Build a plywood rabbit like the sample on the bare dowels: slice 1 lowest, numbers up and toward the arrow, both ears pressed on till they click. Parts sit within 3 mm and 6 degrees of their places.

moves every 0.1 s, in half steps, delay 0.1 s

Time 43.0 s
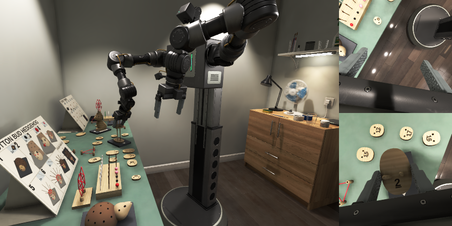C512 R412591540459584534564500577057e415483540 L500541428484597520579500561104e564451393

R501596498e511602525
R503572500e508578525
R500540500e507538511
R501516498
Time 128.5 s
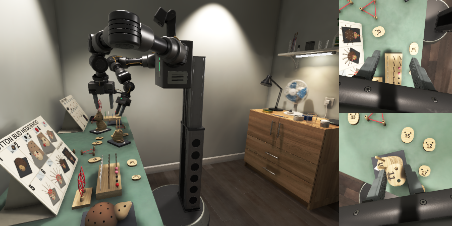C512 R411572551470588463422500563035e390480615 L421542464497597524599500511058e464466404

R501498493
R508502460
R514504431499500502500
R514508433497500503500
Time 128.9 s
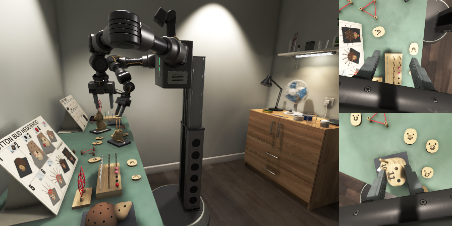C512 R412572546470588463422500562035e390480611 L421542464497597524599500511058e464466404

R509508455
R504510480
R503510497
R500514503
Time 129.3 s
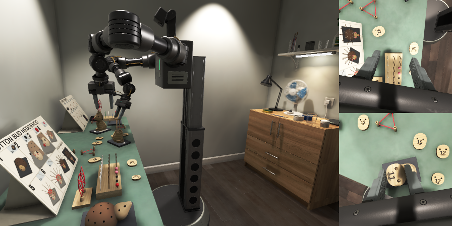C512 R413574538469587462422500563035e391482599 L421542464497597524599500511058e464466404

R500522500
R501542498e504536508
R500560500e506552515
R500566500
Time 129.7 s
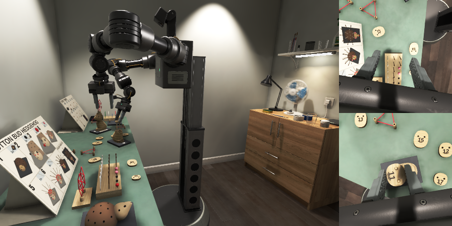C512 R413581538469587462422499563035e391487600 L421542464497597524599500511058e464466404

R500564503
R500552503
R500534503
R500516500
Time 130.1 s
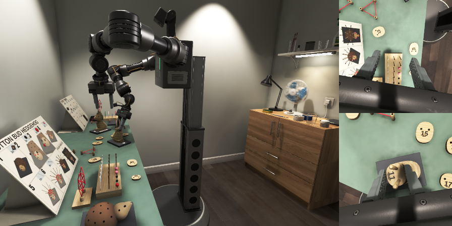C512 R413593538469587462422500563035e393499605 L421542464497597524599500511058e464466404

hold
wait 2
R502500501500500500515
hold
R500500500
